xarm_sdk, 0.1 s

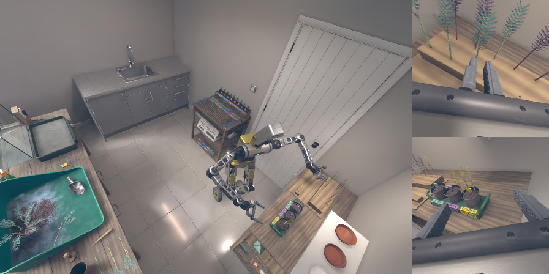R 568 -209 187, 61 75 -26, 77 -63 0, 110. L 456 626 106, 68 60 -43, 66 -75 0, 13. Base. Camera 805 -892 1475, -62 30 -73, 33 94 11
right.set_servo_cartesian([567.7, -209.5, 187.1, -179.5, -75.0, 50.2])
right.set_gripper_position(850)
left.set_servo_cartesian([456.4, 626.4, 106.0, -179.5, -64.8, 41.0])
left.set_gripper_position(102)
base.move(0.0, 0.0, 0.0)

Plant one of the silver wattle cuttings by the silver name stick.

right.set_servo_cartesian([567.9, -209.3, 186.8, -179.5, -75.0, 50.1])
left.set_servo_cartesian([473.6, 649.0, 94.1, -179.8, -64.8, 41.6])
